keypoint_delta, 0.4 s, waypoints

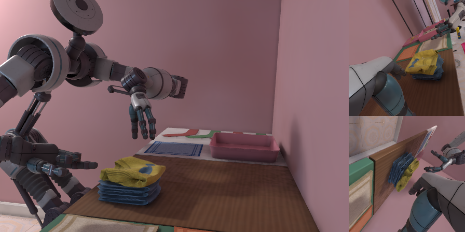R -238 261 850, 94 11 -33, 32 13 94, 83, tips 21 -14 152, 22 125 154, 8 55 93. L -116 252 1254, 8 98 -19, -41 20 89, 119, tips 21 14 152, 30 -130 154, 5 -130 155. Base. Camera 401, 0 14 99, 100 -3 0

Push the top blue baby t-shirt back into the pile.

R474469497497511496499513505t500500501i500505498m500500501 L487477521494500497510501506t500500500i500501501m500500500 B500500500
